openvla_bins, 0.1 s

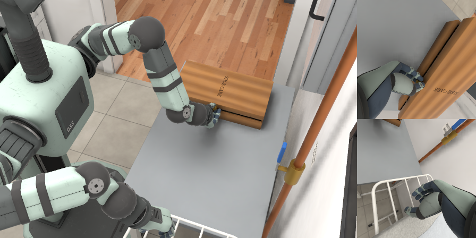R -62 261 909, -21 63 75, 97 1 26, 30, tips 13 18 105, 17 61 106, 3 61 105, -11 61 102. L 117 -39 1288, 50 -53 68, 8 -76 -65, 4, tips 13 -33 103, 18 -46 104, 3 -52 106, -10 -44 102. Base. Camera 1049, 1 -62 -78

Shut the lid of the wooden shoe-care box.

128 128 128 128 128 128 98 128 128 128 128 128 128 128 128 128 128 128 128 128 128 129 130 128 128 0 128 128 128 128 128 128 128 128 128 128 128 128 128 128 128
